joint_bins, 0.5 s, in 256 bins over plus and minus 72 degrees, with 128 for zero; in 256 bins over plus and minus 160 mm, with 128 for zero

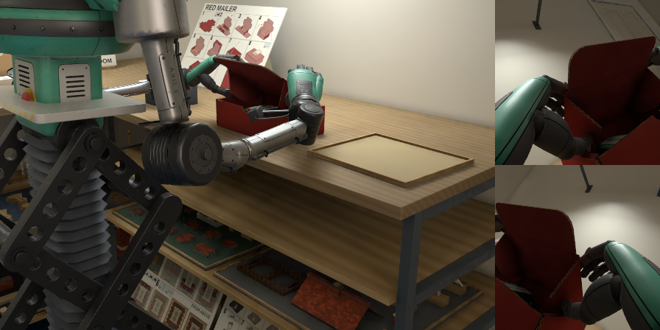R joints 0 11 -8 96 119 -39 -99, 503 -54 931, 58 70 -42, 33 27 90, 44, tips 15 17 125, 21 76 125, 4 77 125, -13 77 122, -27 79 109. L joints 3 14 4 90 119 -55 -94, 509 143 928, 54 -73 -42, -32 28 -90, 44, tips 15 -18 124, 21 -77 125, 4 -77 126, -13 -77 122, -28 -79 109. Torso joints 305. Base. Camera -433 -971 1205, 62 71 -32, 75 -66 -1

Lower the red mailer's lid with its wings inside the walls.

130 136 123 131 124 133 143 115 128 128 128 128 128 128 128 128 128 128 128 128 128 128 128 129 134 125 130 125 130 139 111 128 128 128 128 128 128 128 128 128 128 128 128 128 128 128 128 128 128 128
